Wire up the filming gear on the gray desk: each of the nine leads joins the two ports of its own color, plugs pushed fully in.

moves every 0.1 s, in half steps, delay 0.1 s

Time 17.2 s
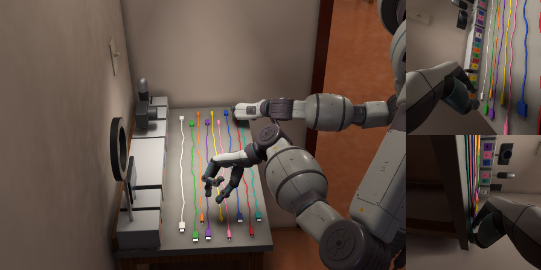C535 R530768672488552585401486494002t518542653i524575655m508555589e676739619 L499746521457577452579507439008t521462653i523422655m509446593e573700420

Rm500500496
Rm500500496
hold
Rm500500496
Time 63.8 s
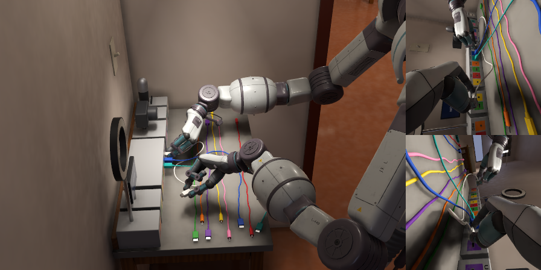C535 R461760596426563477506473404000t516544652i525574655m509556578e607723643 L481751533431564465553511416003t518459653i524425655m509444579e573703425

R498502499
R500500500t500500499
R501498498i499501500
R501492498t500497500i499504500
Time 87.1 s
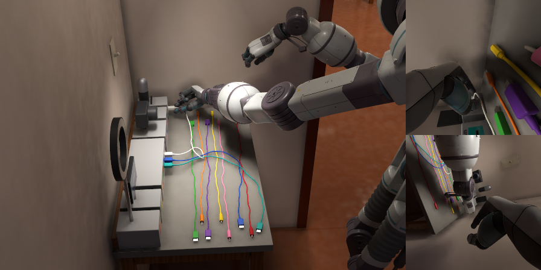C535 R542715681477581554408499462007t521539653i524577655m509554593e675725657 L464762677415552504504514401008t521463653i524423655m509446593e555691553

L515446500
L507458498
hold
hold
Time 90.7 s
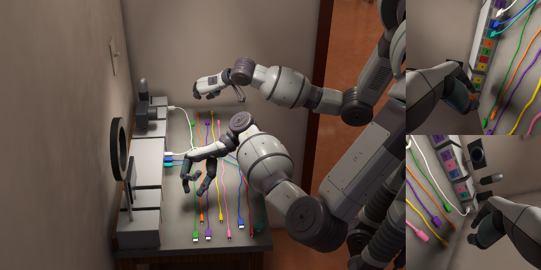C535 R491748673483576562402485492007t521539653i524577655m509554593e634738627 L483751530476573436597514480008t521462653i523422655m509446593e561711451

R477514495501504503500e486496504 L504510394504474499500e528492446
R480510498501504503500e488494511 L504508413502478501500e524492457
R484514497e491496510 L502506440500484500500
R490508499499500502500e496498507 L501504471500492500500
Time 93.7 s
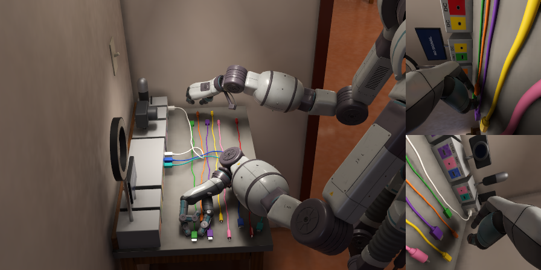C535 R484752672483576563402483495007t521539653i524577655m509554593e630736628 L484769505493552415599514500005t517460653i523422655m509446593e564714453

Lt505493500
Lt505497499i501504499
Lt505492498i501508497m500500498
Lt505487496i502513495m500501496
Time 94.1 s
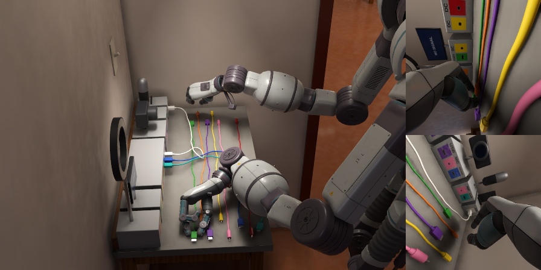C535 R484752672483576563402483495007t521539653i524577655m509554593e630736628 L483769505492552415599514500003t517458654i523423656m509446593e564714453

Lt506484495i503517494
Lt505485496m500500496
Lt505486496i503516495m500500496
Lm500500496
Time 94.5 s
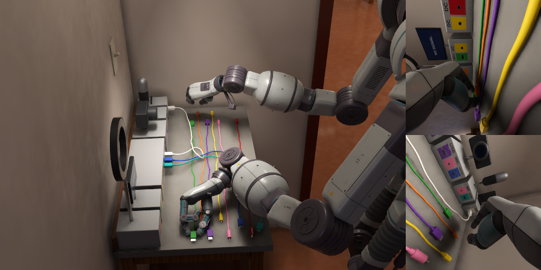C535 R484752672483576563402483495007t521539653i524577655m509554593e630736628 L483769505492552415599514500001t517456653i524424655m509446589e564714453

Lm500500496
hold
Lm500500496
L501504498
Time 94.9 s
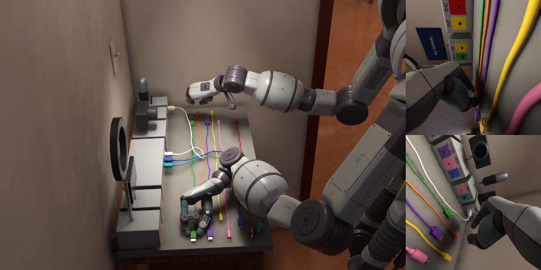C535 R484752672483576563402482495007t521539653i524577655m509554593e630736628 L483769505492552415599515500001t517456653i524424655m509446584e564714453

L500496500m500500497
L501486503m500499497
L500474506
L499466510503504497500t503490498i501512497m500498498
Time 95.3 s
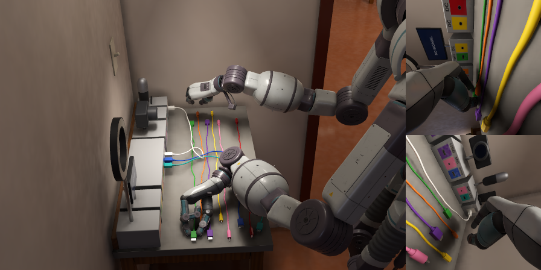C535 R484752672483575563402483495007t521539653i524577655m509554593e630737628 L483768505492552415599514500001t518456653i524424655m509446580e564714452

L499468510507510492500t502494499i500508498
L500472508511518487500m500500501
L498476508514524483500t502492498i501509498
L498478508516528482500t503490497i502510497m500500501
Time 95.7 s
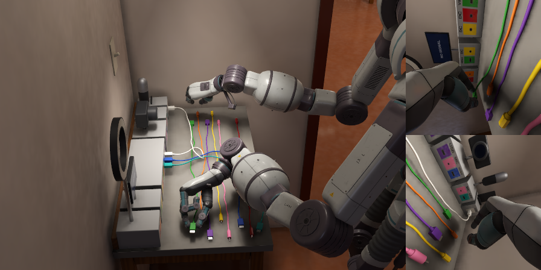C535 R484752672483575563402482495007t521539653i524577655m509554593e630736628 L483760507488558419599507491003t518458654i524424655m509444579e563710445

L498478508515528480500t503488497i502511497e497468449
R500502500500502500500 L497478510514528477500t503487496i502513496m500500499
L496478511513530479500t503485496i502514496
L498482512510530480500t503484495i502515495
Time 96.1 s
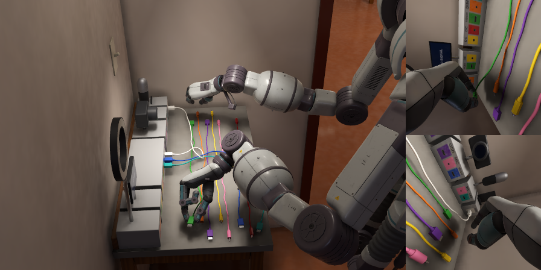C535 R484752672484576564402482496007t521539653i524577655m509554593e629737627 L482756510482567428595494470002t519457653i524425655m509444579e562703436

L499484510509532480500
L500486513508532482500
L498486512507532485500t503485495
L498490512504534489500
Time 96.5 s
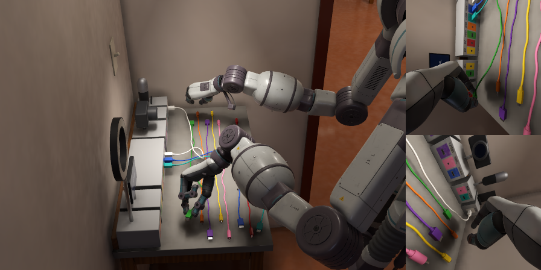C535 R484752672484575564402482496007t521539653i524577655m509554593e629737627 L482753513476573436586485451002t518457653i524425655m509444578e562699430

L498492512502536492500
L500498513501538498500e500468466
L500500513502538501500
L497502510503536505500
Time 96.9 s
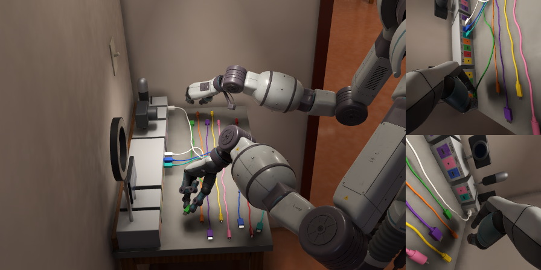C535 R484752672484575564402482496007t521539653i524577655m509554593e629737627 L481751516464575445569481430002t518457653i524425655m509444578e562693423

L495502509503536511500
L493506508504534514500
L493508508505534516500
L491508508507534519500
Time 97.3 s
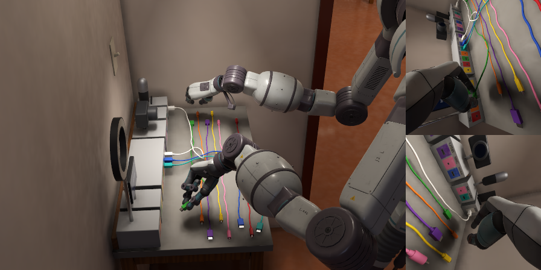C535 R484752672484575564402482496007t521539653i524577655m509554593e629737627 L479752519447573457549486414002t518457653i524425655m509444578e565688417

L490510505509532519500
L486510504510532520500
L482510503514530523500
L482510503516528524500
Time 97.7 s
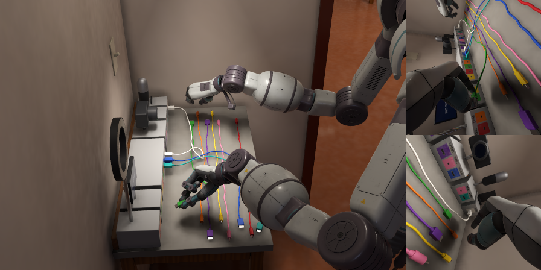C535 R484752672484575564402482496007t521539653i524577655m509554593e629737627 L476753521429566476529496404002t518457653i524425655m509444578e570686411

L482510503516528522500
L482508503515526519500
L485508500512520514500
L492508500508512509500t502487497i502513496
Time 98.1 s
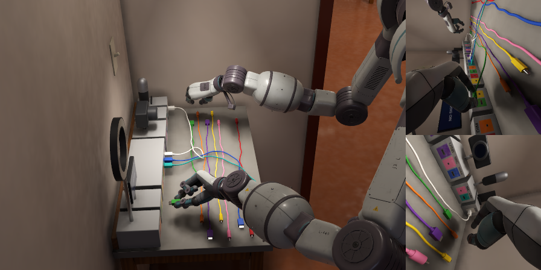C535 R484752672484575564402482496007t521539653i524577655m509554593e629737627 L472754524416554500507511401002t518457653i524425655m509444578e578690408

Lt502488497i502511497
Lt502492498i501507498
hold
Lm500500501
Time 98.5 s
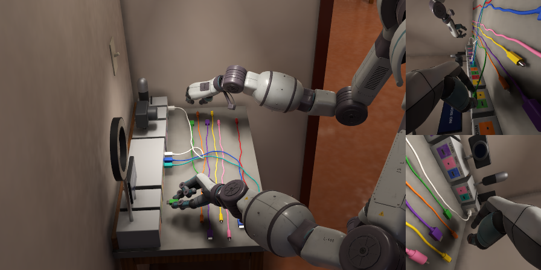C535 R484752672484575564402482496007t521539653i524577655m509554593e629737627 L471754524415552505503514401002t517458653i524425655m509444578e580692408

hold
L501502498t502491497i501509497
L500516494499500502500t502490497i501510497
L497530489
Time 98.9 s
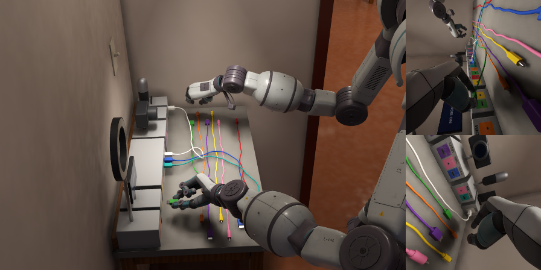C535 R484752672484575564402482496007t521539653i524577655m509554593e629737627 L471754523415552505503514401002t518458653i524425655m509444579e580692408

L495532490t502489497i501511497m500500499
L492522493i501510497
L492516500i502510497
L489508501
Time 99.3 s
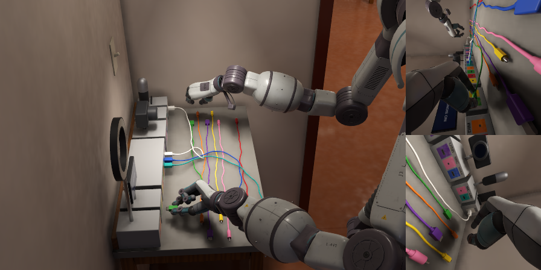C535 R484752672484575564402482496007t521539653i524577655m509554593e629737627 L470761522414552505503514401002t517458653i524425655m509444578e583697410

L489502501
L490500499
L492502500
L492500500
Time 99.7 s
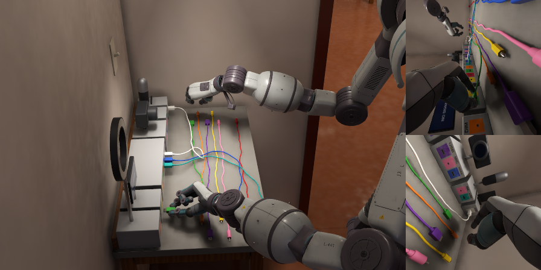C535 R484752672484575564402482496007t521539653i524577655m509554593e629737627 L468761522414552505503514401002t517458653i524425655m509445578e582697411

L494502498
hold
L497500501
L497500503
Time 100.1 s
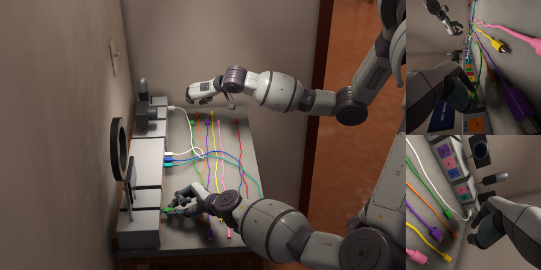C535 R484752672484575564402482496007t521539653i524577655m509554593e629737627 L466761522414552505503514401002t517458653i524425655m509445578e581697411

L498500506
L498500506502500501500t503488497i502512496
L497500503t503489497i501510497
L498502499
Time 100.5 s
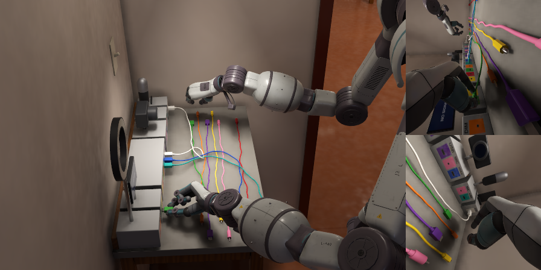C535 R484752672484575564402482496007t521539653i524577655m509554593e629737627 L466761522414551505503514401002t518458653i525425655m509445578e581697412

L497502497502500501500
L495502494t502487497i501512497
L495502494504500499500t503485496i502514496
R500500500 L493500496t503484496i502516495
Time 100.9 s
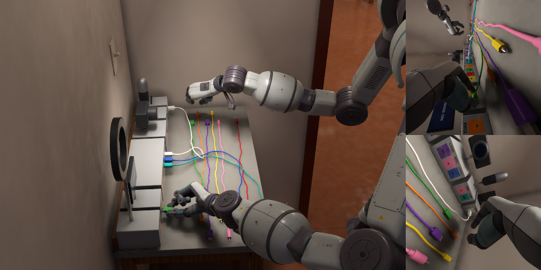C535 R484752672484575564402482496007t521539653i524577655m509554593e629737627 L466762522414551505503515401002t518457653i524425655m509445578e582698412

L492502498504500501500t504482495i503518494
L492502500506500502500t504481494i503520493
Lt504480493i504521492
L492500500i503521492
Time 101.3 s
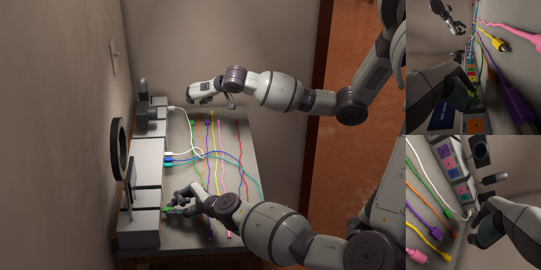C535 R484752672484575564402482496007t521539653i524577655m509554593e630737627 L466762522414551508502519402001t517457653i524425655m509445578e584701413

hold
hold
hold
L490502497504500499500t505475491i504523491
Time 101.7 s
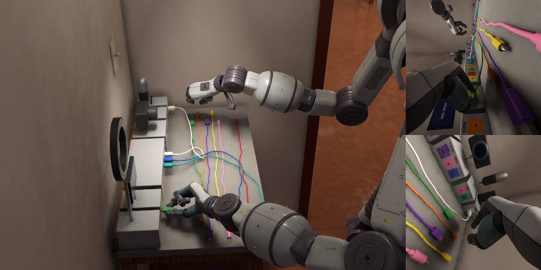C535 R484752672484575564402482496007t521539653i524577655m509554593e630737627 L465761522414551508502519402001t517457653i524426655m509445578e585701413

L487504496508500500500t506468487i506530487
L485504495508498500500t506467487i506531487
L485504495506498500500i506531486
hold
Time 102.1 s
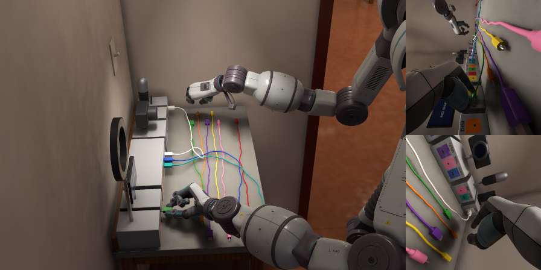C535 R484752672484575564402482496007t521539653i524577655m509554593e630737627 L465762522414550510502524403001t516456653i524426655m509445578e587704415

Lt508468487
hold
hold
hold
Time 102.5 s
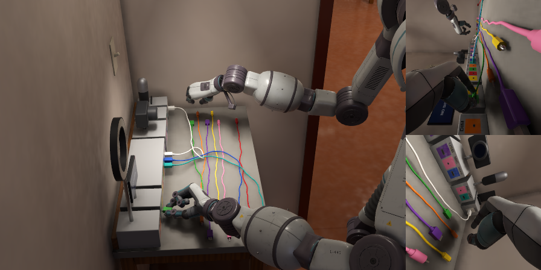C535 R484752672484575564402482496007t521539653i524577655m509554593e630737627 L465762522414550511502525403001t515457653i524427654m509445578e588705415

hold
L485502495502498501500t510464485i506533485
L482502497504498501500t510462483i506535483
L480502496t511461483i507536483
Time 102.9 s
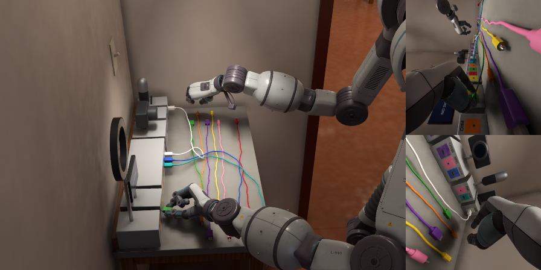C535 R484752672484575564402482496007t521539653i524577655m509554593e629737627 L465762522414550512502526404000t515456653i525427654m509445578e589706416

L478504495502498501500
L474504496
L472506495
L473504492
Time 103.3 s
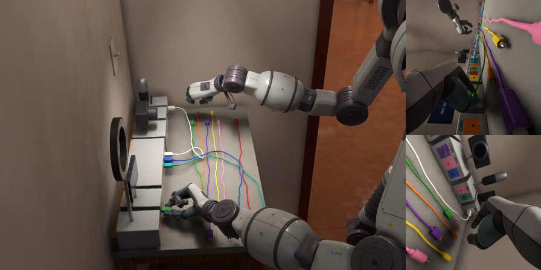C535 R485752672484575564402482496007t521539653i524577655m509554593e630737627 L464762522414550512502528404000t515456652i524426654m509445578e589707417

L473506492
hold
hold
L483504495t505480493i503520493
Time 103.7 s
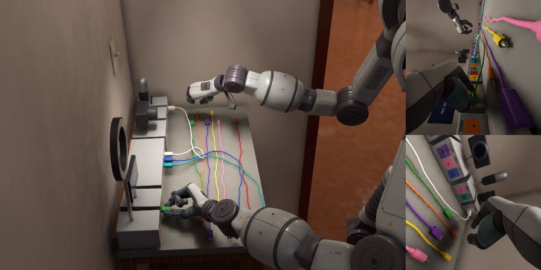C535 R485752672484575564402482496007t521539653i524577655m509554593e630737627 L464762523414550512502528404000t516456652i524426655m509445578e589707417

L494502498499500502500t499500500i500501500
L504502499496500501500t500501500i500499500
L516504503488500498500
L529504507482500498500t501500500
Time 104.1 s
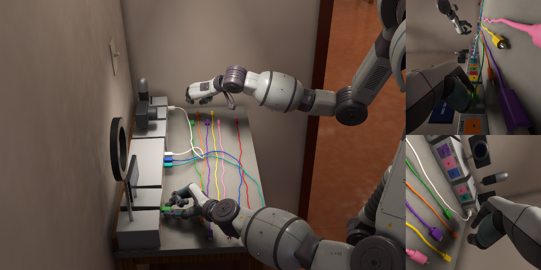C535 R484752672484575564402482496007t521539653i524577655m509554593e629737627 L464762522414550511502525403004t515458653i524423655m509445578e589707416

L537504508480500498500t501500500i500500499
L528500505486500498500t501501499i499498499
Lt502503500i500498500m500500502
Lt504503500m500501506
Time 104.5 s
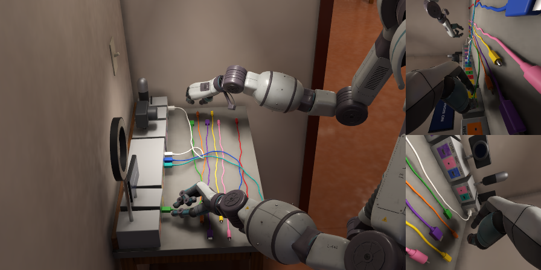C535 R484752672484575564402482496007t521539653i524577655m509554593e630737627 L471762523414552505503514401006t516460652i524423654m509445579e584699411

Lt506499501i500499501m500501514
L498500499t504495501i500503501
Li500504500
Lt501496500i501506500
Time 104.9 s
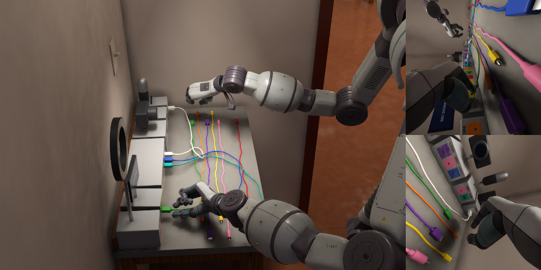C535 R484752672484575564402482496007t521539653i524577655m509554593e630737627 L470763523415552505503514401003t521458653i524423655m509446592e584699411

Lt501489497i502512497m500500499
Lt500499500i500501500m500500501
Li500499500m500500501
L499498504i499497501
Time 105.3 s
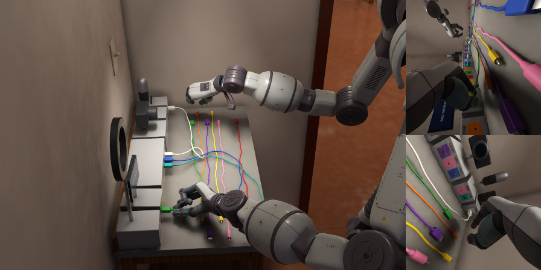C535 R484752672484575564402482496007t521539653i524577655m509554593e630737627 L470763523415552505503514401000t522454653i525430654m509446593e584699411

L494498505
L491500503t500501500
L489500501
L488500498
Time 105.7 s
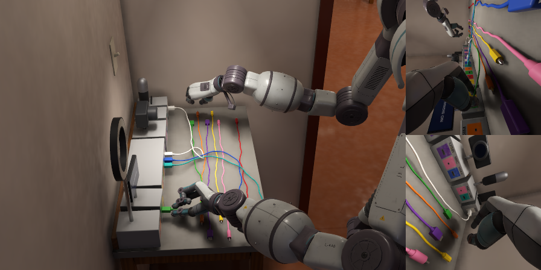C535 R484752672484575564402482496007t521539653i524577655m509554593e630737627 L469763524415552505503514401000t522456654i524428655m509446593e583699412

L488500498
L486500498t499499500
L484500497
L480502496t498499500
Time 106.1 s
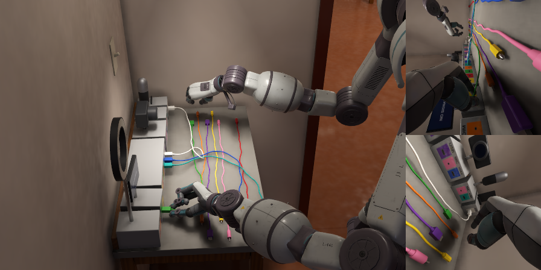C535 R484752672484575564402482496007t521539653i524577655m509554593e630737627 L468763523415552505503514401000t523455653i524428655m509446593e582698412

L478504495t497500500
L478504495t496501500
Li500503500
L489500496t495502500i501503499
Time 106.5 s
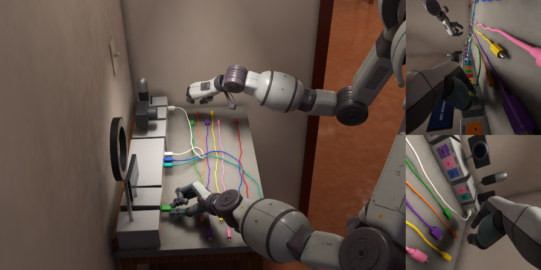C535 R485752672484575564402482496007t521539653i524577655m509554593e630737627 L467763524415552506502514401000t524454653i524426656m509446593e581698413

L496498499i501505499
L498500499t494502500
Lt494501500i500505499
Lt494501500
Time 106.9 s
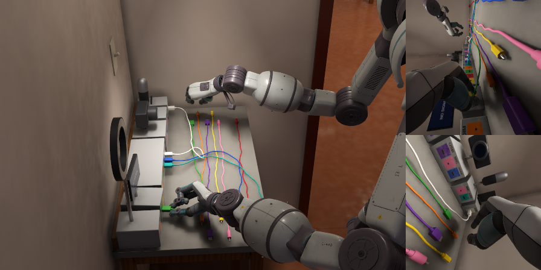C535 R484752672484575564402482496007t521539653i524577655m509554593e629737627 L468762524415552505503514401000t523456653i524428656m509446593e581698412

Lt494500500
Lt494501500i500501499
L496500499t494505499i499496498
L498500499t494506499i499494499
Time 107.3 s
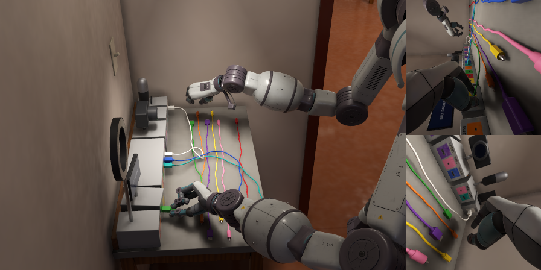C535 R484752672484575564402482496007t521539653i524577655m509554593e629737627 L468763523415552505503514401000t522457654i524429655m509446593e582698412

Lt496506499i499494500
L502502501t500503500
L504500501t504500500i500498501
L508498500t505498501
